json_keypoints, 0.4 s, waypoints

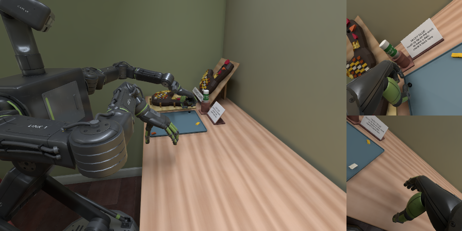R 400 70 87, -1 0 -100, 98 20 -1, 88, tips 15 -5 124, 21 98 125, 4 98 126, -12 99 122, -28 99 105. L 489 528 34, 10 4 -99, -94 -32 -11, 9, tips 18 -30 107, 18 -64 107, 6 -44 74, -10 -40 66, -21 -39 60. Base. Camera 538 -524 461, -13 90 -41, 99 13 -4
{"right": {"points": [401.1, 70.6, 207.1, 347.3, 59.7, 87.4, 453.4, 81.1, 86.7], "thumb": [14.8, -4.8, 124.2], "index": [20.9, 98.4, 125.4], "middle": [4.1, 98.5, 125.8], "ring": [-12.4, 98.9, 121.7], "little": [-28.2, 99.2, 105.1]}, "left": {"points": [476.4, 523.1, 153.7, 475.4, 523.8, 32.8, 502.5, 533.1, 36.1], "thumb": [17.5, -30.0, 106.6], "index": [17.8, -64.1, 107.4], "middle": [6.2, -43.5, 74.3], "ring": [-10.1, -39.9, 66.2], "little": [-21.2, -38.7, 59.9]}, "base": [0.0, 0.0, 0.000]}

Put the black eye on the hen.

{"right": {"points": [400.8, 70.3, 207.2, 347.0, 59.4, 87.6, 453.0, 80.8, 86.8], "thumb": [14.9, -5.0, 124.2], "index": [20.9, 98.0, 125.2], "middle": [4.1, 99.2, 125.3], "ring": [-12.5, 98.7, 121.7], "little": [-28.2, 100.1, 105.0]}, "left": {"points": [474.4, 526.1, 112.8, 473.3, 526.7, -8.0, 500.7, 536.2, -4.7], "thumb": [17.5, -30.0, 106.7], "index": [17.1, -63.9, 107.3], "middle": [6.2, -43.6, 74.6], "ring": [-10.2, -39.9, 65.9], "little": [-20.9, -38.6, 60.0]}, "base": [0.0, -0.1, 0.000]}
